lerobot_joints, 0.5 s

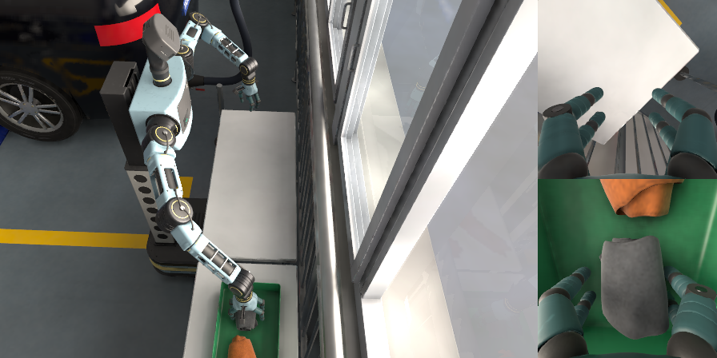R joints 58 73 -95 50 -75 52 -26, 392 -655 31, 7 -8 -99, -100 1 -7, 90, tips 18 -54 132, 19 52 132, -19 53 132, -19 -53 132. L joints 84 91 -108 125 76 -70 -16, 337 368 125, 0 0 -100, -62 78 1, 60, tips 18 39 131, 19 -38 132, -19 -39 131, -19 38 131. Torso joints 728. Base. Camera 459 -1157 1462, 0 62 -79, 100 3 2
{"right_j1.pos": 57.8, "right_j2.pos": 73.2, "right_j3.pos": -94.6, "right_j4.pos": 49.8, "right_j5.pos": -75.4, "right_j6.pos": 51.7, "right_j7.pos": -25.8, "right_grip.pos": 81, "right_thumb_x.pos": 18.3, "right_thumb_y.pos": -54.2, "right_thumb_z.pos": 131.7, "right_index_x.pos": 18.6, "right_index_y.pos": 52.2, "right_index_z.pos": 132.2, "right_middle_x.pos": -18.6, "right_middle_y.pos": 53.0, "right_middle_z.pos": 131.6, "right_ring_x.pos": -18.6, "right_ring_y.pos": -52.5, "right_ring_z.pos": 131.8, "left_j1.pos": 84.0, "left_j2.pos": 91.3, "left_j3.pos": -108.2, "left_j4.pos": 124.5, "left_j5.pos": 75.7, "left_j6.pos": -70.4, "left_j7.pos": -15.9, "left_grip.pos": 54, "left_thumb_x.pos": 18.2, "left_thumb_y.pos": 38.5, "left_thumb_z.pos": 130.8, "left_index_x.pos": 18.6, "left_index_y.pos": -38.1, "left_index_z.pos": 131.5, "left_middle_x.pos": -18.6, "left_middle_y.pos": -38.6, "left_middle_z.pos": 131.2, "left_ring_x.pos": -18.6, "left_ring_y.pos": 38.3, "left_ring_z.pos": 131.0, "t1.pos": 728.1, "forward.pos": 0.0, "left.pos": 0.0, "turn_left.pos": 0.0}

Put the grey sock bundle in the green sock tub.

{"right_j1.pos": 67.3, "right_j2.pos": 84.1, "right_j3.pos": -90.5, "right_j4.pos": 63.9, "right_j5.pos": -84.8, "right_j6.pos": 63.1, "right_j7.pos": -19.7, "right_grip.pos": 88, "right_thumb_x.pos": 18.3, "right_thumb_y.pos": -56.7, "right_thumb_z.pos": 131.1, "right_index_x.pos": 18.6, "right_index_y.pos": 57.5, "right_index_z.pos": 131.0, "right_middle_x.pos": -18.6, "right_middle_y.pos": 57.8, "right_middle_z.pos": 131.0, "right_ring_x.pos": -18.6, "right_ring_y.pos": -56.7, "right_ring_z.pos": 130.8, "left_j1.pos": 84.0, "left_j2.pos": 91.3, "left_j3.pos": -108.2, "left_j4.pos": 124.5, "left_j5.pos": 75.7, "left_j6.pos": -70.4, "left_j7.pos": -16.0, "left_grip.pos": 55, "left_thumb_x.pos": 18.2, "left_thumb_y.pos": 38.9, "left_thumb_z.pos": 131.1, "left_index_x.pos": 18.6, "left_index_y.pos": -38.0, "left_index_z.pos": 131.7, "left_middle_x.pos": -18.6, "left_middle_y.pos": -38.7, "left_middle_z.pos": 131.2, "left_ring_x.pos": -18.6, "left_ring_y.pos": 38.6, "left_ring_z.pos": 130.9, "t1.pos": 728.1, "forward.pos": 0.0, "left.pos": -0.2, "turn_left.pos": 0.0}
